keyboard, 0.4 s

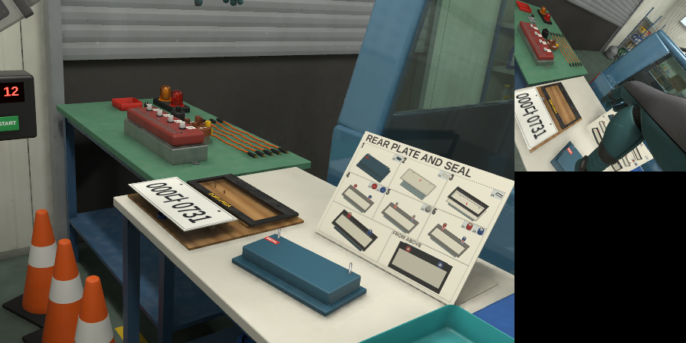R -83 61 1197, 0 100 0, 48 0 88, 93, tips 15 -10 122, 21 103 119, 4 105 123, -13 105 119, -28 101 98. Base. Camera 1444, 3 34 94, 100 -8 0

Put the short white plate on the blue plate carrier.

> d2 f35 w9 k3 q2 l3 x5 thumb 0 6 0 index 0 -6 2 middle 0 -7 0 ring 0 -6 0 little 0 -4 2
